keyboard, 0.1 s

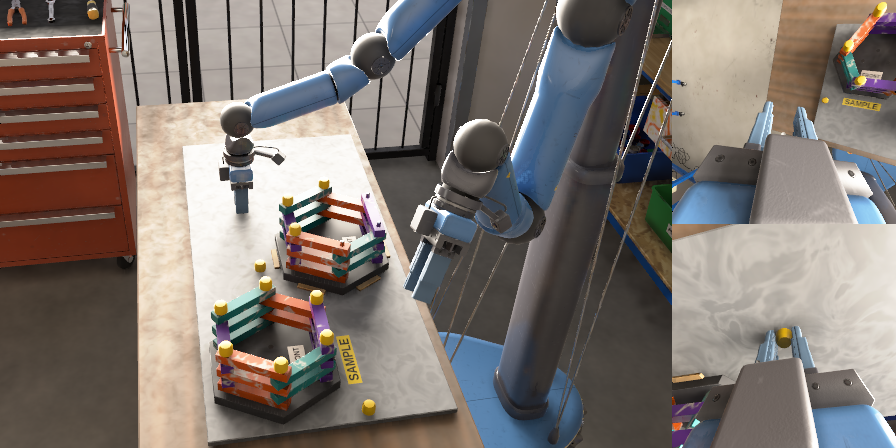R -171 1113 1472, 0 100 1, -19 0 98, 23. L 155 792 858, -33 84 -43, -19 39 90, 32. Base. Camera 2020, 3 62 78, 100 -4 0

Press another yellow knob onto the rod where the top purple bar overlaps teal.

R> d1 r15 s2 x23
